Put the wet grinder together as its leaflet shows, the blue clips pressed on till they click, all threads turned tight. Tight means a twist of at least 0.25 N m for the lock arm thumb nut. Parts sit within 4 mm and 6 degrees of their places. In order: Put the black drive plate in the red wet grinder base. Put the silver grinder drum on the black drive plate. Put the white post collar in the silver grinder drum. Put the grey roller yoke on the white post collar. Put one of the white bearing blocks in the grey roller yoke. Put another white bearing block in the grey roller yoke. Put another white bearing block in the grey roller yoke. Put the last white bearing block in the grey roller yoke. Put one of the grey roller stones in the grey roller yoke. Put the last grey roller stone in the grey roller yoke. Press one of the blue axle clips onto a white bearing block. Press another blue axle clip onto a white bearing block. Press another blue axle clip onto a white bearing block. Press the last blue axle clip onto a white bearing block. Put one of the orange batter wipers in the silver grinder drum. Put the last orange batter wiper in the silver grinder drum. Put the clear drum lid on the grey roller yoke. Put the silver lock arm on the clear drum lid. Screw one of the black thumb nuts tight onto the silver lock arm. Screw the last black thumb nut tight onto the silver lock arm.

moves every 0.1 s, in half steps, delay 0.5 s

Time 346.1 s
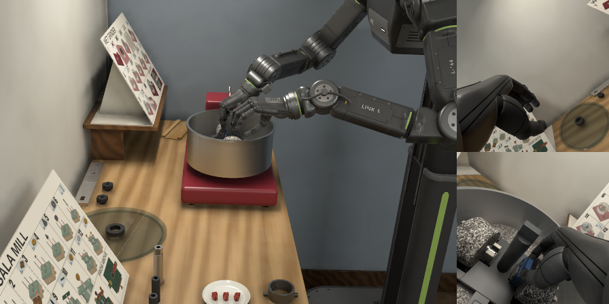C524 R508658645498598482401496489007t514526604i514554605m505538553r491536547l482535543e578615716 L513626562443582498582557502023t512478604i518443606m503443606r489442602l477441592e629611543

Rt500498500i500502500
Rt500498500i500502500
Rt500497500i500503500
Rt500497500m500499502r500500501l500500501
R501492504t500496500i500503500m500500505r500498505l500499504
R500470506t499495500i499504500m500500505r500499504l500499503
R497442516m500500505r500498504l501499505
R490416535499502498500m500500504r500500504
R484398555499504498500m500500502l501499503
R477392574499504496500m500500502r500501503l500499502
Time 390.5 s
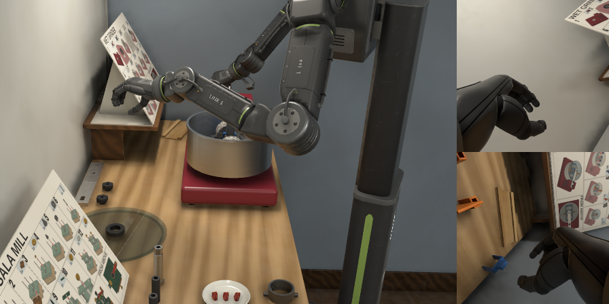C524 R495671756490581558402501483020t513517604i513562605m506536562r491534555l482533550e569576740 L441626592447582522575557468023t512478604i518443606m503443606r489442602l477441592e539611526

hold
hold
hold
hold
hold
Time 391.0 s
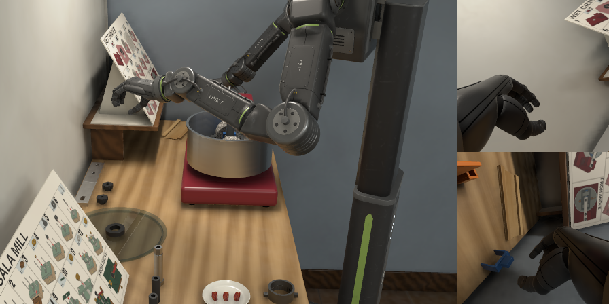C524 R491680762490581558402500483020t513517604i513562605m506536562r491534555l482533550e564584735 L441626592447582522575557468023t512478604i518443606m503443606r489442602l477441592e539611526

R501498496
hold
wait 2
R498514501500504500500
R496532501500506500500t500503500i500498500
R496546501t500504500i500496500
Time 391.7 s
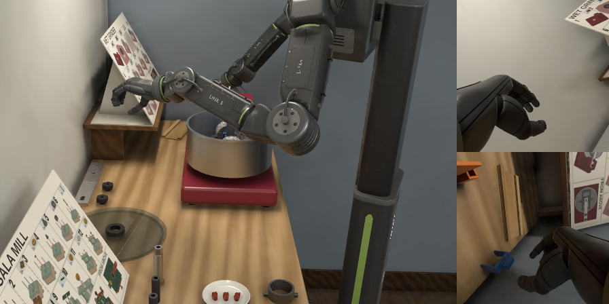C524 R491679762490581558402500483020t513517604i513562605m506536562r491534555l482533550e564585735 L441626592447582522575557468023t512478604i518443606m503443606r489442602l477441592e539611526

R498548501t500502500i500498500
R502540499t500504500i500495500
R504530499t500504500i500495500
hold
R503508497t500503500i500495500
Rt500503500i500495500
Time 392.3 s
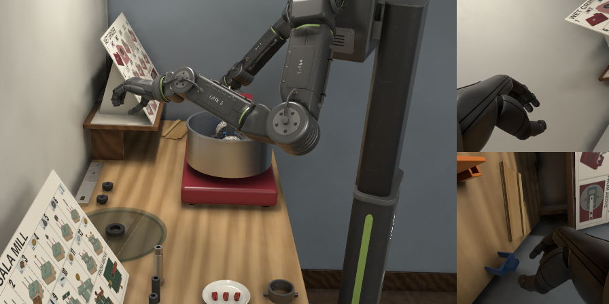C524 R490686762491581558401500485015t513519604i513559605m506536562r491534555l482533550e562591730 L441626592447582522576557468023t512478604i518443606m503443606r489442602l477441592e539611526

R502500499t500503500i499500500
Rt500504499i500495498
Rt501509497i502489496m500500498r500500498l500500498
Rt502514496i503485495m500500497
Rr500500497
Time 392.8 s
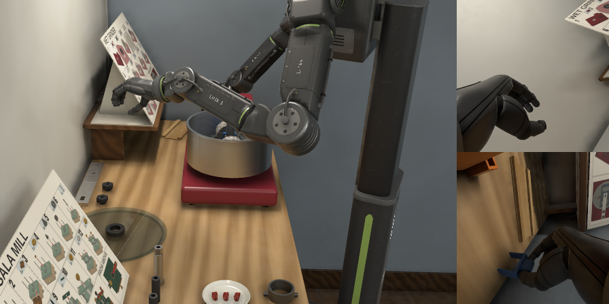C524 R490690762491581558401500485009t513523604i513554606m506536562r491534555l482533550e561595726 L441626592447582522575557468023t512478604i518443606m503443606r489442602l477441592e539611526

Rm500500497l501500498
R502494499t501514496r500500498
R502474499m500500497r500500498l501500498
R500446500e502444541
R500412500i501486495m500500497r500500498l500500498e510412560
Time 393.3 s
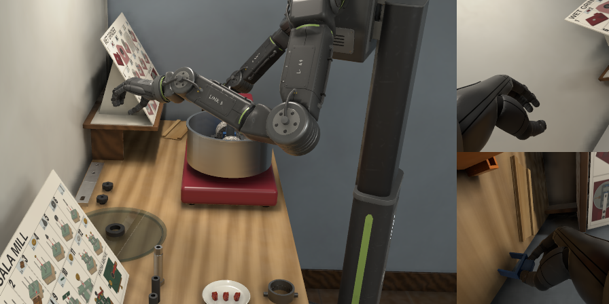C524 R490690762491581558401500485007t513525604i514552605m506536559r491534553l482533548e561595726 L441626592447582522575558468023t512478604i518443606m503443606r489442602l477441592e539611526

R504386501e517392566
R506368500500502500500m500500498r500500498l500500498e524384564
R506360500e534388554
R506358498t502514496m500501498r500501498l500501499e543398545
R504356499e556410537
R503358497e553420529
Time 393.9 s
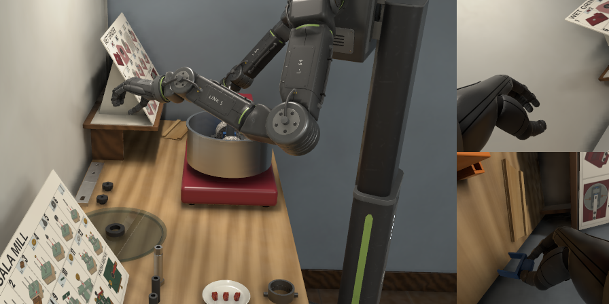C524 R489681762491581558401500485007t513525604i513552605m506537555r492534550l482533545e563583735 L441626592447582522575558468023t512478604i518443606m503443606r489442602l477441592e539611526

R501362497e555430522
R501376497e549440516
R501394497
R499420498
R500444500
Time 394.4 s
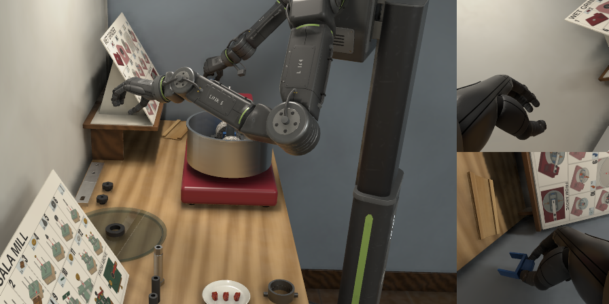C524 R490649762491581559401499486007t513525604i513552605m506538553r492534548l482534544e572563745 L441626592447582522575558468023t512478604i518443606m503443606r489442602l477441592e539611526

R502468499
R502484499
hold
hold
hold
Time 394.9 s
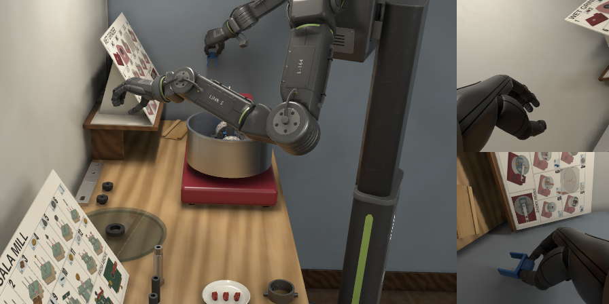C524 R490629762491581558401500486007t513525604i513552605m506538553r492534548l482534544e580553747 L441626592447582522575558468023t512478604i518443606m503443606r489442602l477441592e539611526

B498502502
B494508507
B487516515
B479525523
B472533531
